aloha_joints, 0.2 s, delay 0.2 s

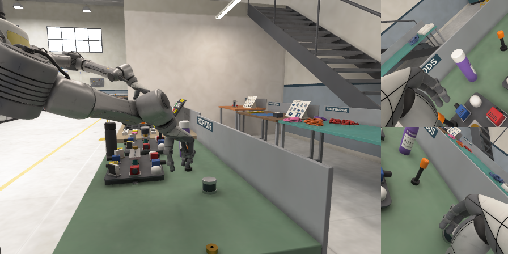R joints 39 65 -60 114 44 -45 37, 618 -264 107, 0 2 -100, 87 49 1, 45, tips 14 20 134, 26 82 135, 7 82 135, -11 43 71. L joints 50 92 -62 124 67 -42 36, 586 391 259, 0 0 -100, -94 35 0, 45, tips 14 -20 134, 26 -81 136, 7 -82 136, -11 -43 71. Torso joints 764. Base. Camera 422 -1015 349, 30 94 -15, 95 -30 -1
[0.872, 1.613, -1.075, 2.163, 1.161, -0.732, 0.635, 0.43, 0.014, -0.020, 0.134, 0.026, -0.081, 0.136, 0.007, -0.082, 0.136, -0.011, -0.043, 0.071, 0.674, 1.132, -1.042, 1.988, 0.776, -0.792, 0.645, 0.44, 0.014, 0.020, 0.134, 0.026, 0.082, 0.135, 0.007, 0.082, 0.135, -0.011, 0.043, 0.071, 0.764, 0.000, 0.000, 0.000]

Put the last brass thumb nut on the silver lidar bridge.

[0.874, 1.614, -1.075, 2.163, 1.163, -0.734, 0.634, 0.43, 0.013, -0.020, 0.135, 0.026, -0.082, 0.136, 0.008, -0.082, 0.135, -0.011, -0.044, 0.070, 0.709, 1.301, -1.121, 1.865, 1.099, -0.557, 0.300, 0.44, 0.014, 0.020, 0.134, 0.026, 0.082, 0.135, 0.007, 0.082, 0.135, -0.011, 0.043, 0.071, 0.763, 0.000, 0.000, 0.000]
